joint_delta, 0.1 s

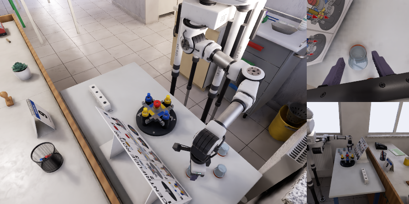R joints -80 91 95 83 88 85 52, 696 365 43, 0 0 -100, -82 -57 0, 62. Torso joints 611. Base. Camera 1035 432 774, -51 -44 -74, -68 74 2

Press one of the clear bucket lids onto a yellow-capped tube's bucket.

R501489510499510488500500 B500500500
